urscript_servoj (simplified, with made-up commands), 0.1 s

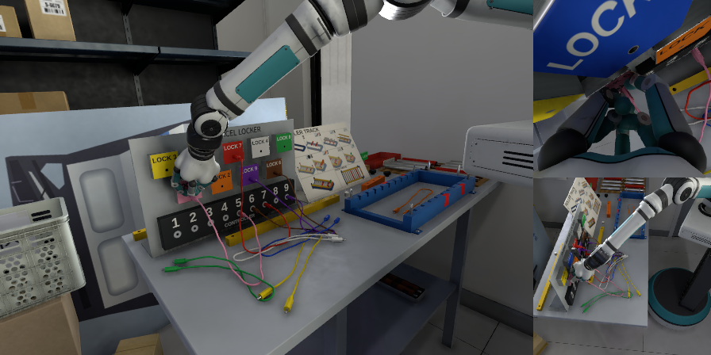R joints -61 63 60 -44 33 -109, 536 671 166, 56 24 -79, -72 -31 -61, 24, tips 0 16 121, 16 -4 146, -15 -20 76, 12 -15 98, -13 -5 145. Torso joints 766. Base. Camera -194 640 386, 94 -23 -27, -25 -97 -7
servoj([-1.0685, 1.1051, 1.0474, -0.7685, 0.5749, -1.9082])
rq_move(216)
set_thumb([0.000, 0.016, 0.121])
set_index([0.016, -0.004, 0.146])
set_middle([-0.015, -0.020, 0.076])
set_ring([0.012, -0.015, 0.098])
set_little([-0.013, -0.005, 0.145])
set_torso([0.766])
set_base([0.000, 0.000, 0.0000])

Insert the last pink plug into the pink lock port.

servoj([-1.0783, 1.0842, 1.0983, -0.8063, 0.5593, -1.8581])
rq_move(205)
set_thumb([0.000, 0.027, 0.105])
set_index([0.015, -0.005, 0.147])
set_middle([-0.013, -0.017, 0.092])
set_ring([0.012, -0.017, 0.094])
set_little([-0.015, -0.005, 0.147])
set_base([0.000, 0.000, 0.0003])
